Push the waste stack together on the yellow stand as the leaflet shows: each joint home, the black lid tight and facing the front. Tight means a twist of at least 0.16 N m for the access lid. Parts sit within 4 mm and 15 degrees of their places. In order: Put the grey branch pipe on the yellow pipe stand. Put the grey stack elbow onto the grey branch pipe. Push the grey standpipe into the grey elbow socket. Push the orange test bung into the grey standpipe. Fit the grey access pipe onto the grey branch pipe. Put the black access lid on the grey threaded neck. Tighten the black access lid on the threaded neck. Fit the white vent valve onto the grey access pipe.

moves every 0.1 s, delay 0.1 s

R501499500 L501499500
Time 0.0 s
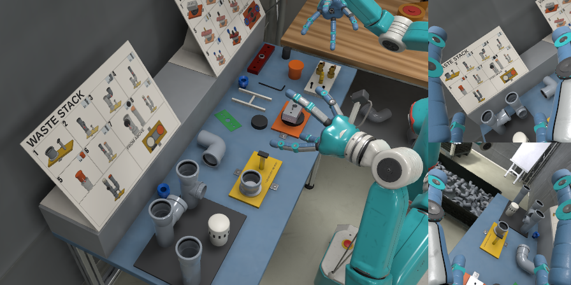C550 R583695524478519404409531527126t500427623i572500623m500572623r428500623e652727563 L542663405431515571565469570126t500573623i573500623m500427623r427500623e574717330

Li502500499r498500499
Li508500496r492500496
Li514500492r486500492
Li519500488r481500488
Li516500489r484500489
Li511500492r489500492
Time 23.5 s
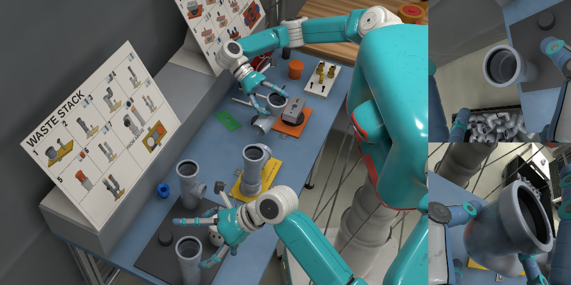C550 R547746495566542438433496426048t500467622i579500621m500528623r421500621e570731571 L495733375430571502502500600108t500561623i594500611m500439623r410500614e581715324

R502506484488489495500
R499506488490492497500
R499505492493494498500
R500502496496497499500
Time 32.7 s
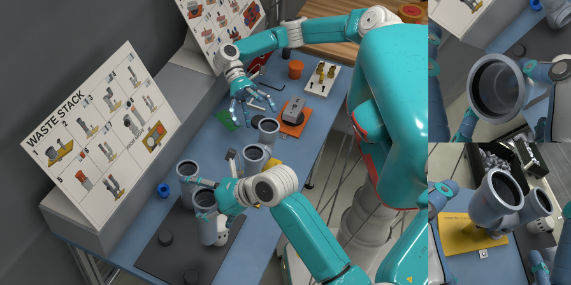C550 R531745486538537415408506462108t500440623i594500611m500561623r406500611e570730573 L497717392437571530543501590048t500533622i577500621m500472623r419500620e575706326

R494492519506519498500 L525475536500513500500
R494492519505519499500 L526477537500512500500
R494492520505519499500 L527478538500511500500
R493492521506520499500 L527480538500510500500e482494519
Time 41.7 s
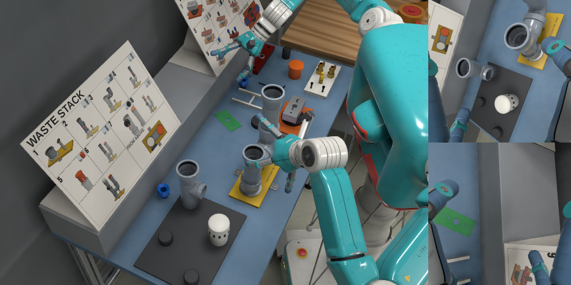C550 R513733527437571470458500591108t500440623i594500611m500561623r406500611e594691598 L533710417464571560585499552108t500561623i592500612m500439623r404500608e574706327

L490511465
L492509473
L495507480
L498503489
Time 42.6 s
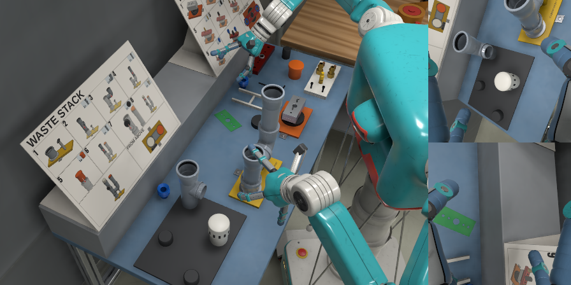C550 R513733527437571470458500591108t500440623i594500611m500561623r406500611e594691598 L529715401464571561586499552108t500561623i592500612m500439623r404500608e588709318

B491500491
B478500477
R505497501 L504497501 B464501461
B453501450
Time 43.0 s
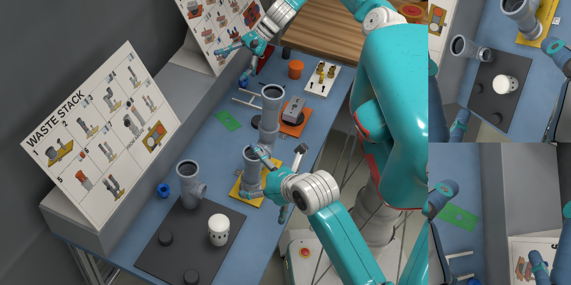C550 R519734530436572472460500592108t500440623i594500611m500561623r406500611e602691599 L531716404467571562587499549108t500561623i592500612m500439623r404500608e589709319

R503498501 L502498501 B446500441
R500499501 L500499501 B446499438
R500499501 B451498436
B461497442
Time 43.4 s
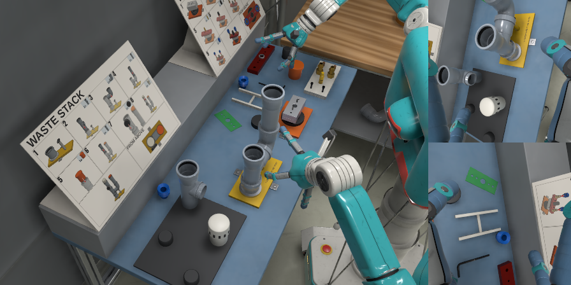C550 R552733543433571480472500596108t500440623i594500611m500561623r406500611e643690600 L549715415474571566593499537108t500561623i592500612m500439623r404500608e594709324

B474497451
hold
R497500500 L498500500
hold
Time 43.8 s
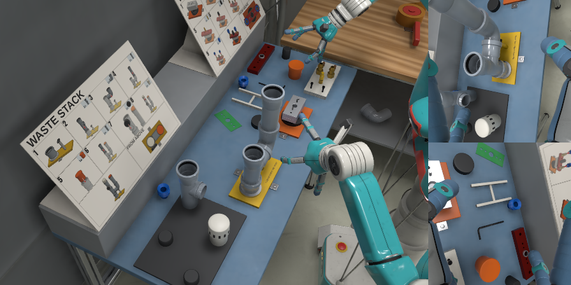C550 R573733552431571487481500598108t500440623i594500611m500561623r406500611e669690600 L557715425480571568596499528108t500561623i592500612m500439623r404500608e593709330

R500498498 L501499497
hold
L502498500
hold
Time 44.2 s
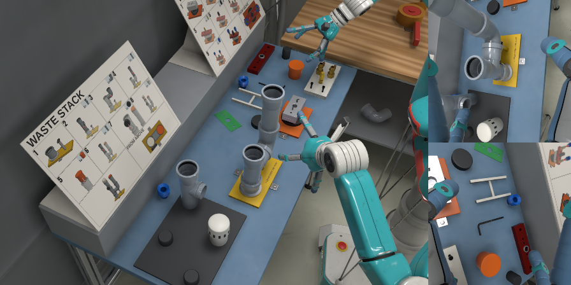C550 R574733552431571488482500598108t500440623i594500611m500561623r406500611e670691600 L556715426481571568596499527108t500561623i592500612m500439623r404500608e592709330

hold
hold
hold
R502504508500504498500 L490501500500497500500 B500500500
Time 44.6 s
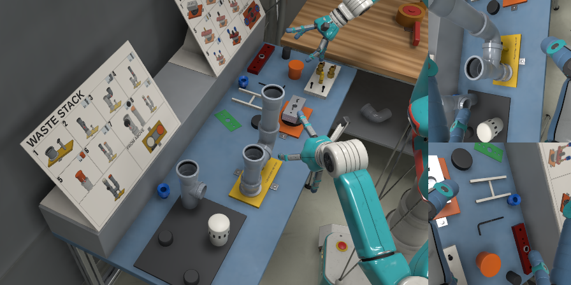C550 R574733553431571488483500598108t500440623i594500611m500561623r406500611e670691600 L556715426482571568596499527108t500561623i592500612m500439623r404500608e591709330

R504509516499509496500 L479503500500495500500
R506514523498513493500 L469505501500492500500
R508516527498516492500 L463507501500490500500
R509519529498518491500 L457509501500489500500
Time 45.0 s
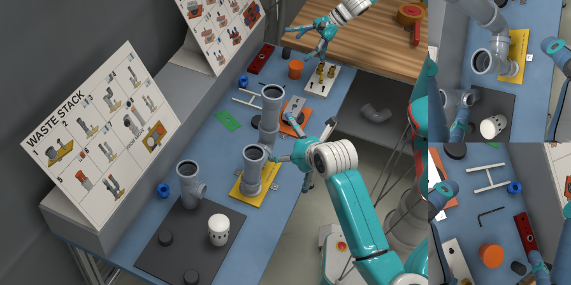C550 R575737559434575494494502600108t500440623i594500611m500561623r406500611e671691600 L548717426477571567594499533108t500561623i592500612m500439623r404500608e589710333

R508521528498520490500 L454509502500488500500
R507521526497520490500 L453510502500486500500
R507520524497520490500 L453510503499485501500
R507521521498520489500 L453510503499485501500
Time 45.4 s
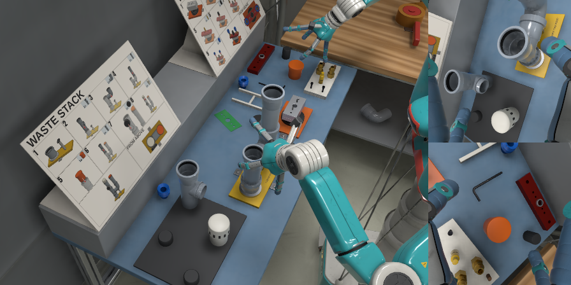C550 R579746571446584509522504597108t500440623i594500611m500561623r406500611e671693600 L528722427466571562587498550108t500561623i592500612m500439623r404500608e584711339

R505521517498520489500 L453511503500485501500
R503519511498518491500 L454512504500483500500
R502517507498516492500 L455512505500482500500
R500513505499512494500 L460512506500482501500
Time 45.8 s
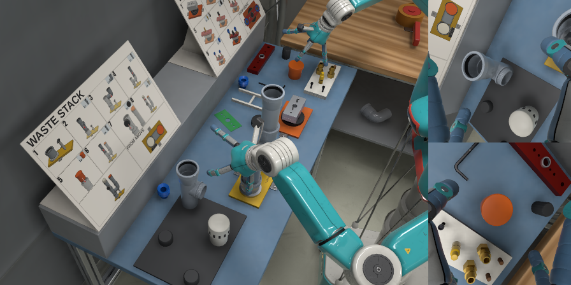C550 R581756579464591519550502587108t500440623i594500611m500561623r406500611e666700599 L507727428453571552573499568108t500561623i592500612m500439623r404500608e578712350

R499510503499509496500 L467513507500483501500
R500504501500505498500 L477513506500487501500
R501500500 L485512505500490501500
L493506502
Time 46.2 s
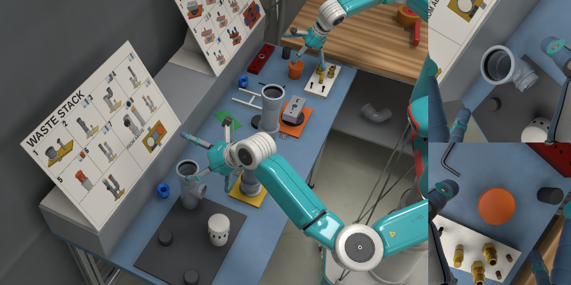C550 R581761580473594522562499579108t500440623i594500611m500561623r406500611e661704598 L492733430442571539555499583108t500561623i592500612m500439623r404500608e574713361

hold
hold
L501499500
R500501500t500504500i502500498m500496500r498500498
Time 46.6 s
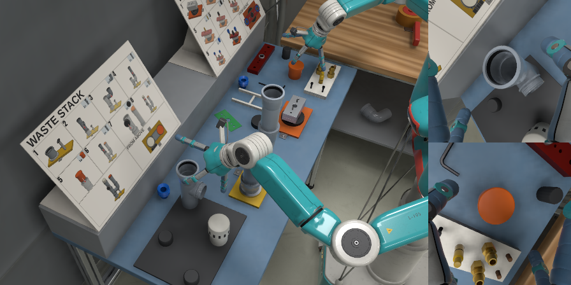C550 R581761580473594522562499579108t500440623i594500611m500561623r406500611e661704598 L490735431440571537551499586108t500561623i592500612m500439623r404500608e573713363

R498510501t500512500m500488500
R496521503499500500500m500488500
R495528504t500509500m500488500e496512497
R495528505t500505500i503500497m500488500r497500497
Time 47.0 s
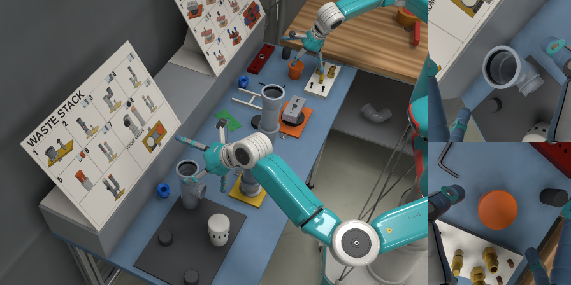C550 R580766581473594522562499579090t500449623i593500611m500552623r407500611e661707597 L490735431440571537551499586108t500561623i592500612m500439623r404500608e573714363

R496520504t500503500m500488500
R498512502t500504500m500488500
R499504501t500506500m500488500
Rt500510500m500488500
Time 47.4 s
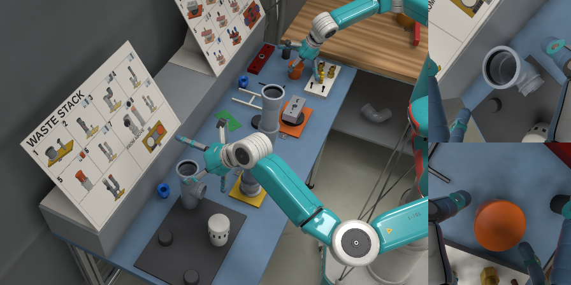C550 R578775582473594521562500579072t500454623i593500611m500539623r407500611e659711596 L490735431440571537551499586108t500561623i592500612m500439623r404500608e573714363

Rt500512500m500488500
Rt500512500m500489500
Rt500501500m500498499
Rt500514496i502500498m500477490r498500498
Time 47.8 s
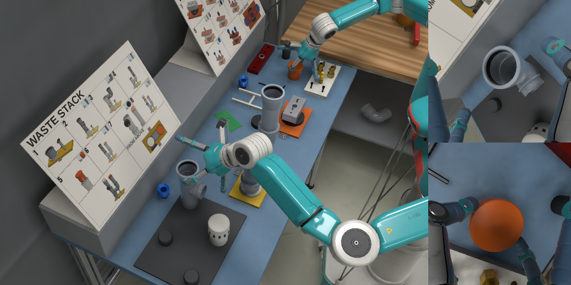C550 R578776582473594522562500579054t500463624i593500611m500530624r407500612e659712596 L490735431440571537551499586108t500561623i592500612m500439623r404500608e573714363

Rt500528488i499500500m500459474r501500500
Rt500539479i497500502m500452461r503500502
Ri496500503m500454462r504500503
R500492500t500538479i497500502m500453462r503500502
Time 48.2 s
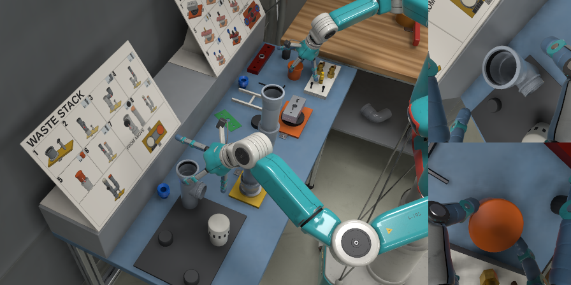C550 R578776582473594522562500579051t500464623i590500614m500528623r410500614e659712596 L490735431440571537551499586108t500561623i592500612m500439623r404500608e573714363

R500485500i498500501r502500501
R500476499500498500500
R500470497500495500500
R498464490500490500500
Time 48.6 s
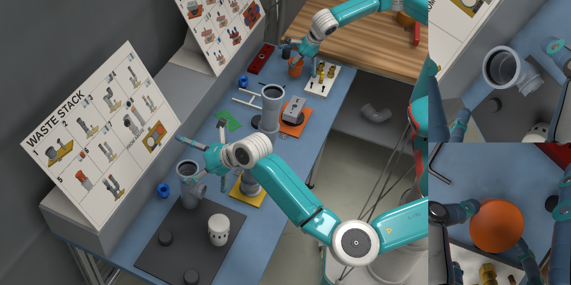C550 R578770582473594521561500579050t500465622i583500619m500528623r417500619e659709597 L490735431440571537551499586108t500561623i592500612m500439623r404500608e573714363

R495459483500486500500
R491458476500484500500
R489459471500483500500
R489462467500483500500
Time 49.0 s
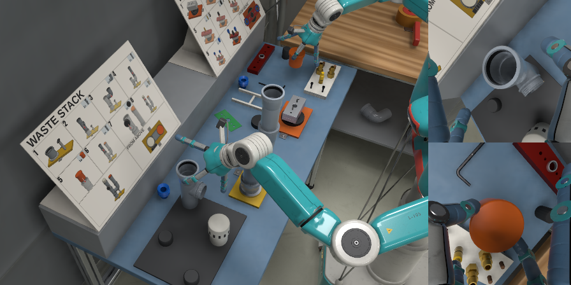C550 R575754576469594516545500589050t500465622i581500620m500528623r419500620e657702597 L490735431440571537551499586108t500561623i592500612m500439623r404500608e573714363

R488463465500483500500
R487464464500484500500t500537480i503500498r497500498
R487465463500485500500e472491491
R488467462500485500500
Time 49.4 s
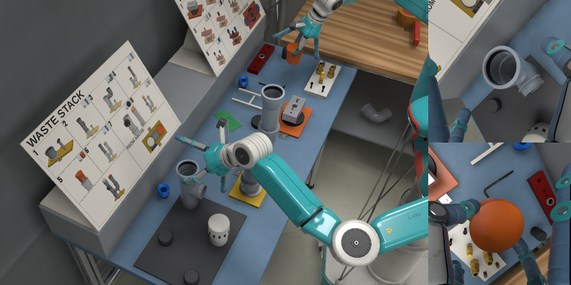C550 R569739561466594507521500598050t500465622i581500620m500528623r419500620e648700595 L490735431440571537551499586108t500561623i592500612m500439623r404500608e573714363

R488467462500485500500
R488468461499486500500
R488468461499487500500
R488469460500487500500
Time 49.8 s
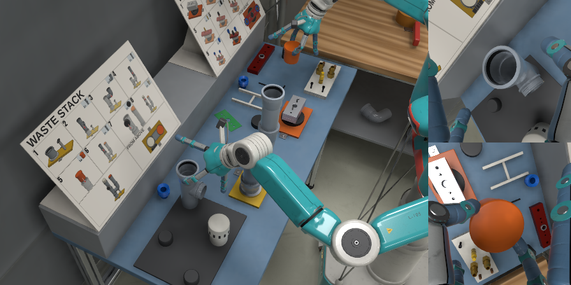C550 R564725544466594499500500600050t500465622i581500620m500528623r419500620e634696589 L490735431440571537551499586108t500561623i592500612m500439623r404500608e573713363

R488469459500488500500
R488470459500489500500
R489470459500489501500
R489470459500490501500
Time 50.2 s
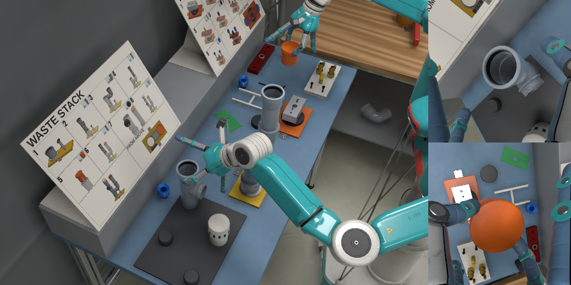C550 R558712527467594493482501598050t500465622i581500620m500528623r419500620e620691579 L490735431440571537551499586108t500561623i592500612m500439623r404500608e573713363

R490470459500490500500
R490471458500491500500
R490472457499492500500e479478467 Le500501500
R490473456499493500500e484470468
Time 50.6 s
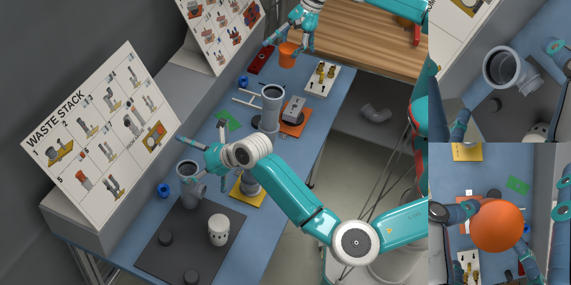C550 R553700509468594488467500595050t500465622i582500620m500528623r418500620e609683566 L490735431440571537551499586108t500561623i592500612m500439623r404500608e573713363

R490475456500493501500e486471466
R491480459500494501500
R492487463500496500500
R492494472500497500500
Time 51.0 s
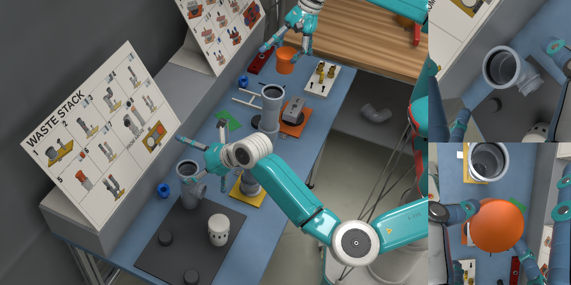C550 R548690490469594485458501591050t500465622i582500620m500528623r418500620e602673551 L490735431440571537551499586108t500561623i592500612m500439623r404500608e573714363

R494500480
R497501489
hold
hold
